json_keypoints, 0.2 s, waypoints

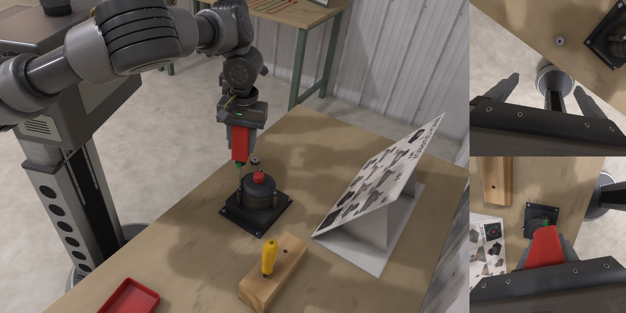R 514 -50 1092, 1 0 -100, -100 0 -1, 42. L 428 202 1034, 0 0 -100, 0 -100 0, 110. Base. Camera 662 -694 1616, -19 74 -65, 97 26 2
{"right": {"points": [512.7, -49.5, 1212.3, 544.5, -49.8, 1092.6, 482.7, -49.7, 1092.1]}, "left": {"points": [427.4, 201.4, 1154.1, 427.5, 136.9, 1034.0, 427.7, 266.4, 1034.3]}, "base": [0.0, 0.0, 0.000]}

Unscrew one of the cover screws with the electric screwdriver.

{"right": {"points": [515.5, -50.0, 1204.0, 541.2, -50.1, 1083.9, 489.1, -50.1, 1084.1]}, "left": {"points": [429.3, 201.1, 1153.8, 429.1, 136.6, 1033.7, 429.3, 266.1, 1033.9]}, "base": [-0.1, 0.0, 0.000]}
